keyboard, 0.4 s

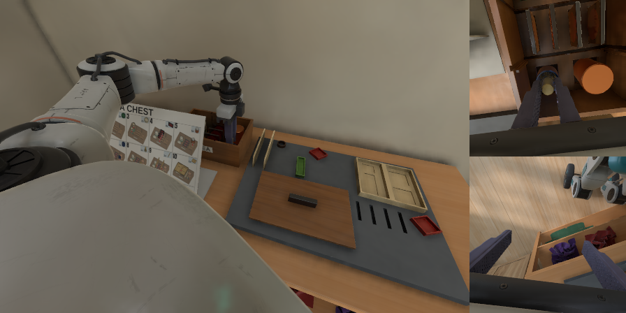R 366 230 -228, 0 100 0, -66 0 76, 128. L -14 452 554, 0 100 0, 33 0 94, 25. Base. Head 49 44. Camera 532, 0 69 72, 100 0 0

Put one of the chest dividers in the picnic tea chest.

L> d2 r36 q2
